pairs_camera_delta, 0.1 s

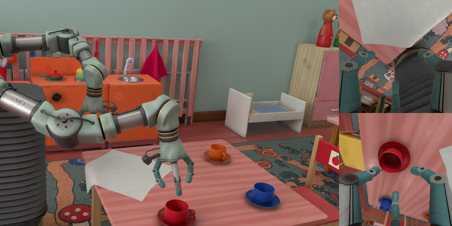R 22 219 1145, 15 95 26, -12 -25 96, 77, tips 0 -47 146, 40 23 147, -40 23 146. L -305 73 1476, -11 94 31, 16 33 -93, 103, tips 0 64 147, 50 -29 147, -50 -29 147. Camera 1128, 8 -95 -31

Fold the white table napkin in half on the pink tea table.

R: position x=-8 y=-13 z=+39 rotation rx=+1.1 ry=+11.2 rz=+4.7 grip=+3 thumb thumb_x=+0 thumb_y=-2 thumb_z=+0 index index_x=+2 index_y=+0 index_z=+0 middle middle_x=-1 middle_y=+1 middle_z=+0 | L: position x=+7 y=+28 z=-10 rotation rx=-0.3 ry=+3.8 rz=+1.3 grip=-17 thumb thumb_x=+0 thumb_y=-8 thumb_z=+0 index index_x=-9 index_y=+5 index_z=+0 middle middle_x=+8 middle_y=+4 middle_z=+0
